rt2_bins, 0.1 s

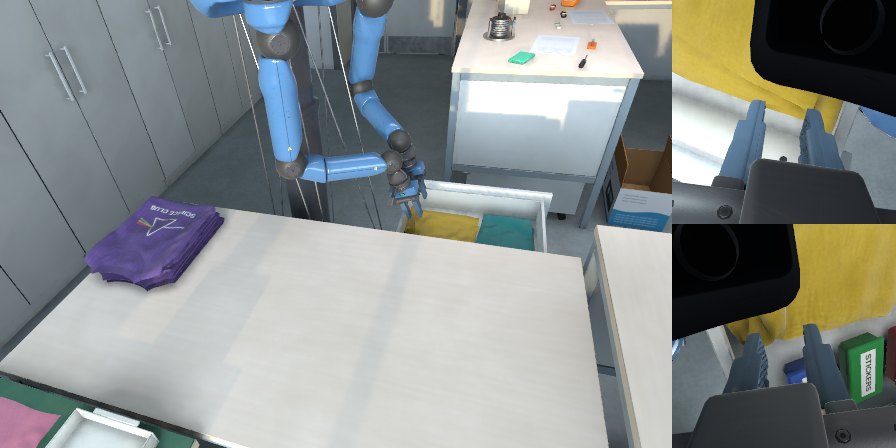R 338 52 760, 31 19 -93, 88 32 36, 30. L 298 154 759, 35 6 -93, -88 -33 -35, 30. Base. Camera 940 -1015 1713, -52 58 -63, 78 62 -8

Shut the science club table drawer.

0 128 128 134 128 128 128 173 127 127 135 128 128 128 175 128 128 128
